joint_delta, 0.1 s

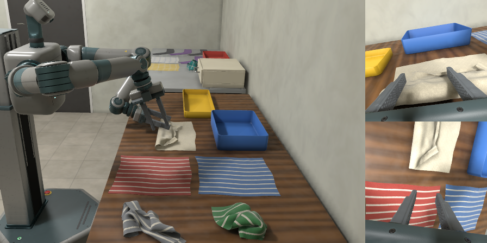R joints 115 55 -109 113 -94 75 -31, 628 -315 142, 35 0 -94, 94 -1 35, 46. L joints 93 4 -122 116 -164 100 126, 655 -38 40, 95 -1 -32, -1 -100 0, 100. Torso joints 578. Base. Camera 689 -1604 676, 2 93 -37, 100 -1 2

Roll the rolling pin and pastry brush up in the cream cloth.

R500500500499501500499500 L494497500512501513505500 B500500500
